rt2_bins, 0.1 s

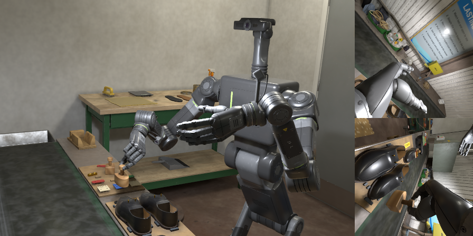R 521 -191 169, 71 -16 -69, 24 97 2, 9, tips 15 29 124, 16 61 125, 7 45 62, -10 43 56, -22 42 51. L 589 211 445, 24 -96 -12, -92 -27 29, 96, tips 15 12 123, 21 -106 124, 4 -106 125, -13 -107 122, -28 -104 102. Base. Camera 1312 908 688, -67 -70 -24, -73 68 4

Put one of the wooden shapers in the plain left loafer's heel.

0 133 146 129 128 128 128 255 128 128 128 128 128 128 128 128 128 128 128 128 128 128 128 128 128 128 128 128 128 0 128 128 128 128 128 128 128 128 128 128 128 128 128 128 128 128 128 128
